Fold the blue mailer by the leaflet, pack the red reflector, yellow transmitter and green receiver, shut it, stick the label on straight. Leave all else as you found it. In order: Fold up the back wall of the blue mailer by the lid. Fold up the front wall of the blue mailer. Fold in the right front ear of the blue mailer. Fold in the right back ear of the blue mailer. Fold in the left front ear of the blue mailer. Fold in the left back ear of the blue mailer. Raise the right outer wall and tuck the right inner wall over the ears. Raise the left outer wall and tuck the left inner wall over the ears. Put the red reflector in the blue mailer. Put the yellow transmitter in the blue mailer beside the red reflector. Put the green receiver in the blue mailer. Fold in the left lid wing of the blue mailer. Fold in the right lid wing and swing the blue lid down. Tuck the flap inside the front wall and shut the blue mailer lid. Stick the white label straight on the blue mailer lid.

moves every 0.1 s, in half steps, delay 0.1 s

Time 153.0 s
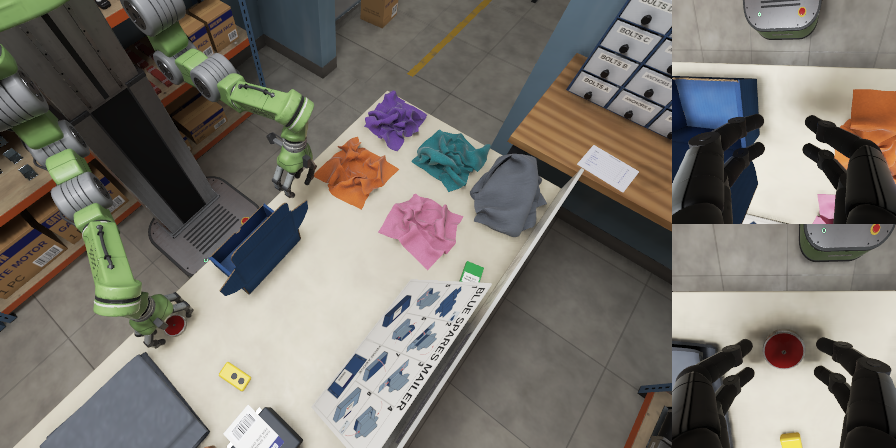C563 R385742303500600500563500578066t519460647i518542647m482542647r482458647e342686367 L465718394489599487563517576045t518531646i518470646m482469646r482531646e414674451

R499524503t500511500i500488500m500488500r500512500
R499512503t500506500i500489500m500489500r500512500
Rt500504499i500494499m500494499r500506499
R498502501t500509498i500488497m500488497r500511497
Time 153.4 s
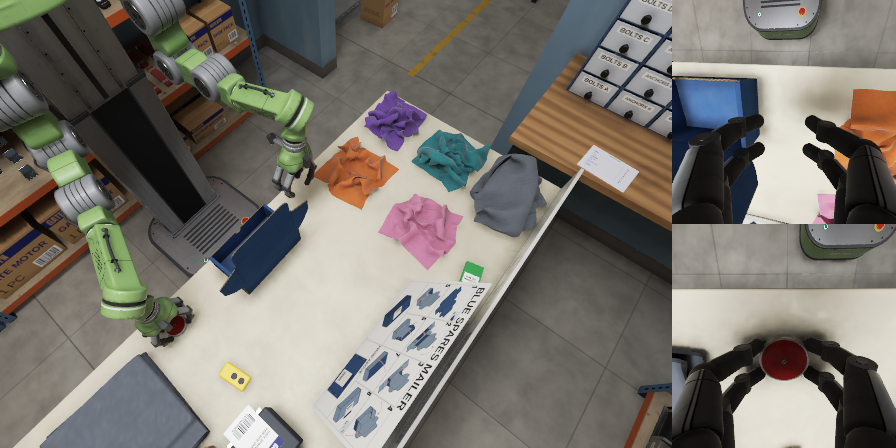C563 R385747303500600500563500578044t519470647i518530647m482530647r482470647e342689367 L465718394489599487563517576045t518531646i518470646m482469646r482531646e414674451

R498502501t500515496i500481495m500482495r500518495
Ri500481495m500481495r500518495
hold
Rm500482495
R498496501i500482495
R498474501
R502444504
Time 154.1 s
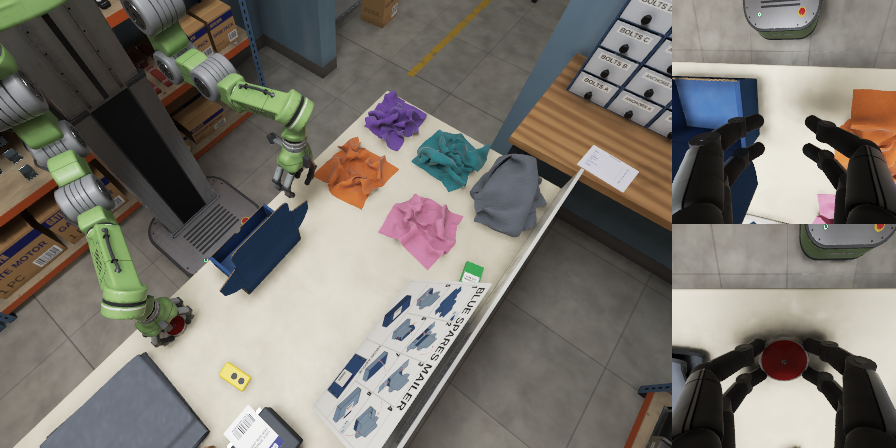C563 R385747303500600500563500578041t519472646i518529646m482528646r482472646e342689367 L465718394489599487563517576045t518531646i518470646m482469646r482531646e414674451

R511414512
R524400526
R555424551
R581460576e531482522 Le506508495
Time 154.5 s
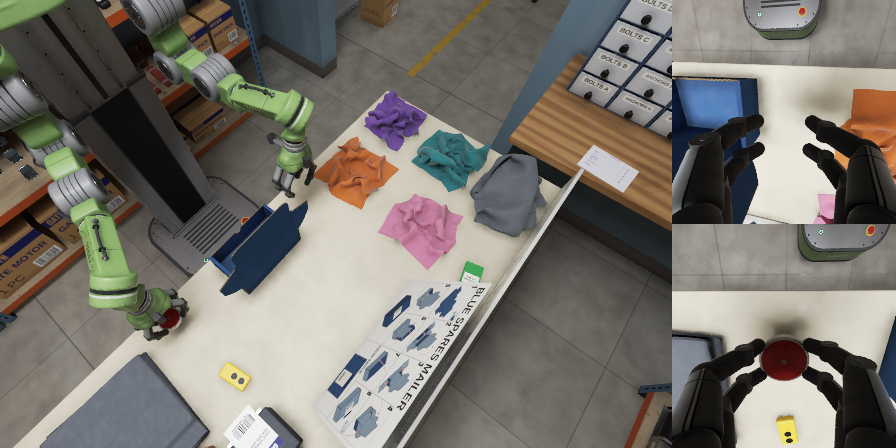C563 R388731306500600500563500578041t519472646i518529646m482528646r482472646e343681368 L465718394489599487563517576045t518531646i518470646m482469646r482531646e414674451

R588484590
R587494593
R583498597
R579500599
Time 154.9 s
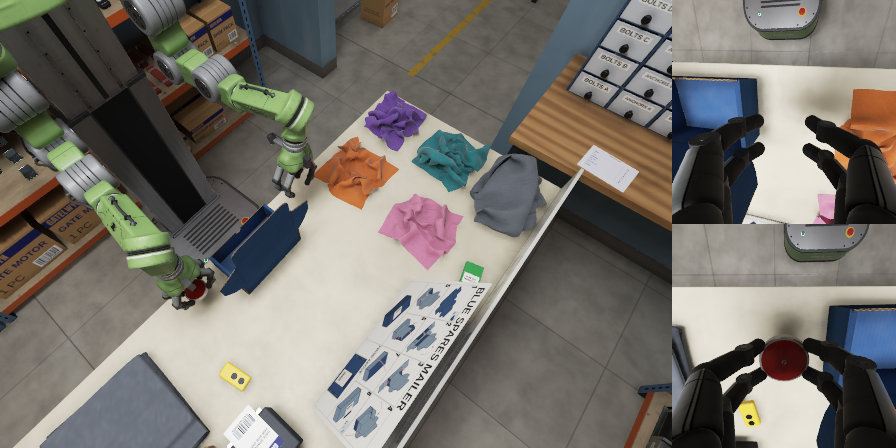C563 R406725324499600499563501578041t519472646i518529646m482528646r482472646e349678374 L465718394489599487563517576045t518531646i518470646m482469646r482531646e414674451

R578502602
R575506596
R559532573
R538560548
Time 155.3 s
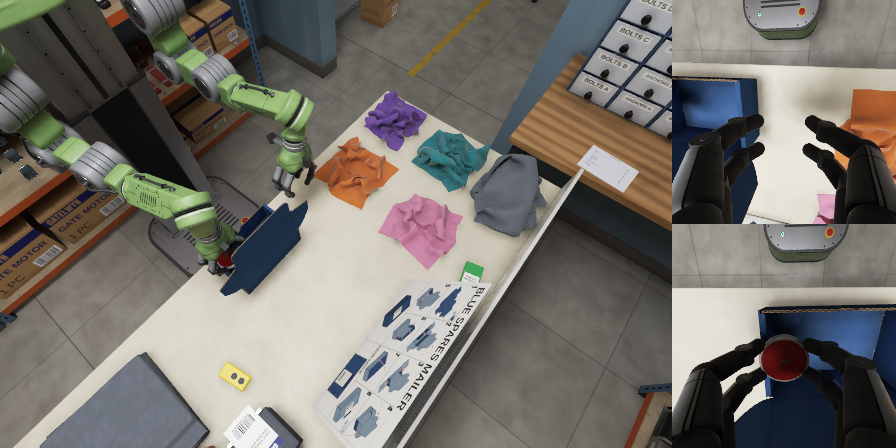C563 R423726345499600499563501578041t519472646i518529646m482528646r482472646e356676382 L465718394489599487563517576045t518531646i518470646m482469646r482531646e414674451

R515576521
R503576505
R496558500
R495534498
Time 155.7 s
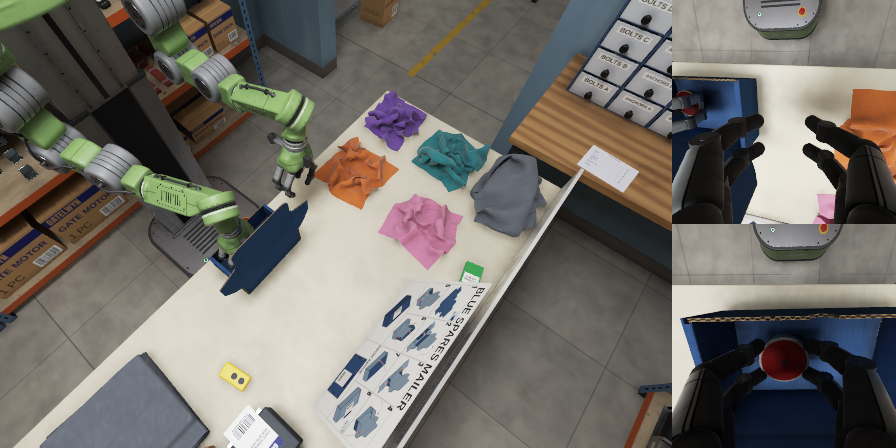C563 R429741352499600500563501578041t519472646i518529646m482528646r482472646e359683384 L465718394489598487563517576045t518531646i518470646m482469646r482531646e414674451

R497516499
hold
hold
hold
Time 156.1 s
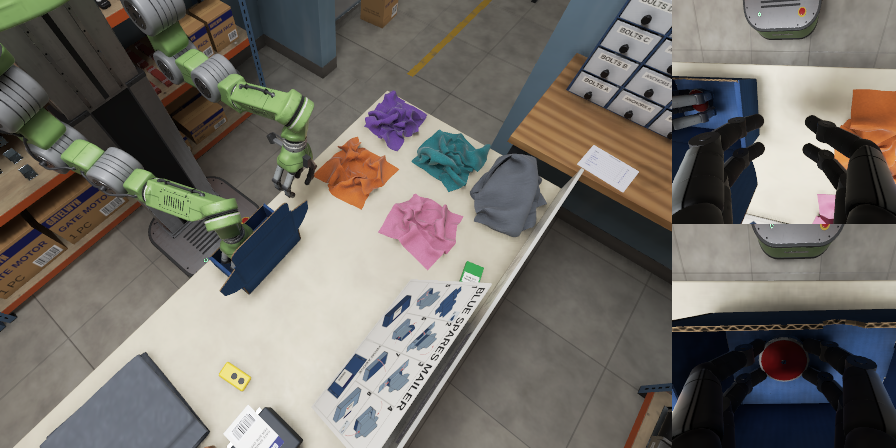C563 R429746352500600500563500578041t519472646i518529646m482528646r482472646e358685384 L465718394489598487563517576045t518531646i518470646m482469646r482531646e414674451

hold
hold
R496500500
R495500498
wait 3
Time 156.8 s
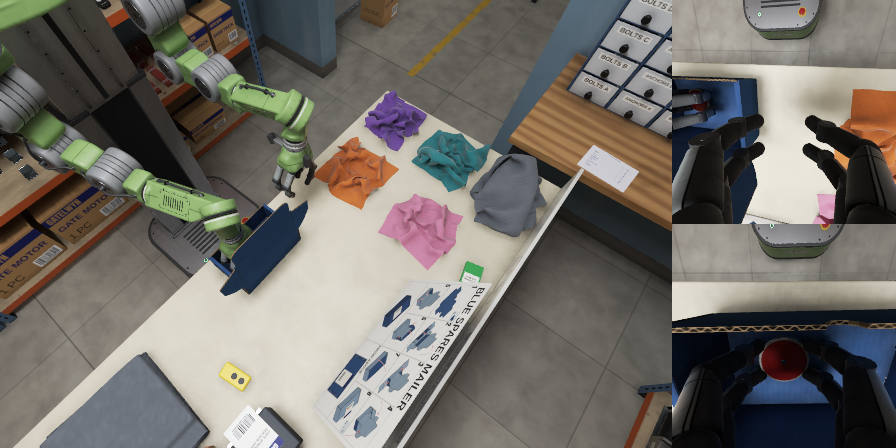C563 R428746351500600500563500578041t519472646i518529646m482528646r482472646e358685384 L465718394489598487563517576045t518531646i518470646m482469646r482531646e414674451

Rt500507498i500491498m500491498r500508498
R498502501t500499500i500499500m500499500r500501500
Ri500501500m500501500r500499500
Rt500499500i500502500m500502500r500499500
R498500501t500499500i500502500m500502500r500498500
R498494501t500498500i500503500m500503500r500497500
R498472501t500491500i500510500m500509500r500491500
R498444501t499487500i500513500m500513500r500488500
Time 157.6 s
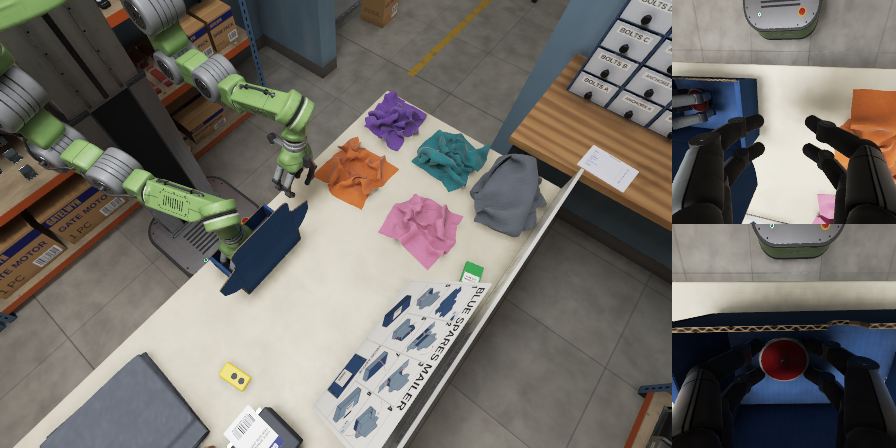C563 R428746351500600500563500578046t519469646i518531646m482531646r482469646e358685383 L465718394489599487563517576045t518531646i518470646m482469646r482531646e414674451

R496414497t499490500i500510500m500510500
R487398487499500498500i500505500
R462426452495498494500
R437470420492494488500
